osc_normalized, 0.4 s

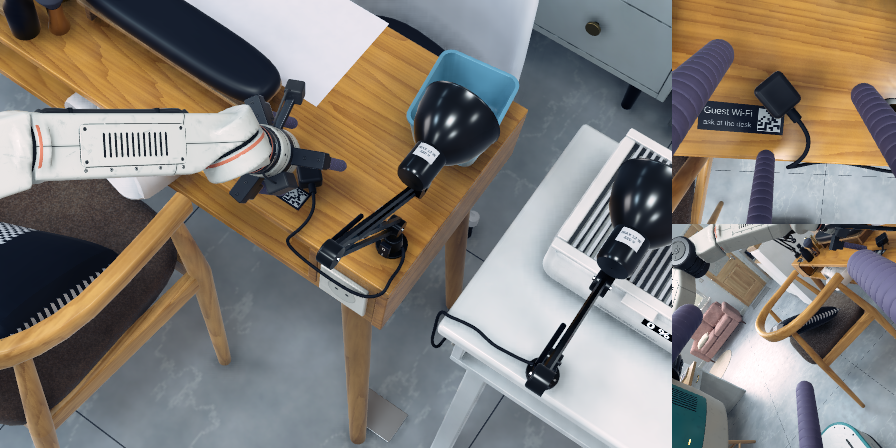R 444 -269 1076, 38 92 -7, 92 -38 2, 116. L 854 180 843, 56 -7 -83, 28 -92 27, 96. Camera 213 -255 2139, 40 23 -89, 58 -81 5

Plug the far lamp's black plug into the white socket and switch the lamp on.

[0.001, 0.000, -0.001, 0.000, 0.000, 0.000, -1.00, 0.154, -0.015, -0.210, -0.006, -0.016, -0.001, -0.59]
